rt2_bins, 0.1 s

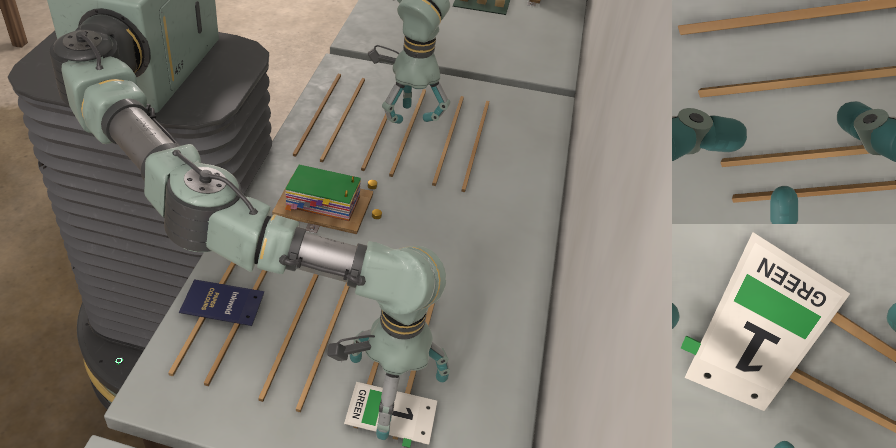R 613 -442 49, 0 1 -100, -4 100 1, 137, tips 0 -77 146, 65 38 147, -66 38 147. L 501 168 100, 0 0 -100, -39 92 0, 57, tips 0 45 146, 28 -16 135, -28 -16 134. Base. Camera 690 -1065 968, -19 70 -69, 96 29 2

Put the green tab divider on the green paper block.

0 128 128 128 128 128 128 9 128 128 128 128 128 128 128 128 128 128 128 128 128 128 128 185 128 126 124 126 130 128 129 129 128 128 128 128
